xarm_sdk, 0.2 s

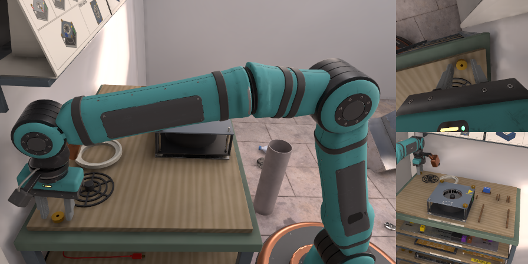R 836 182 37, 10 1 -100, 99 12 10, 41. Camera 528 585 560, 3 -83 -56, -99 -8 7
arm.set_servo_cartesian([836.4, 182.3, 36.9, 174.4, 0.0, 96.8])
arm.set_gripper_position(317)

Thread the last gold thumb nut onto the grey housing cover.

arm.set_servo_cartesian([836.8, 182.0, 30.3, 179.7, -0.3, 96.8])
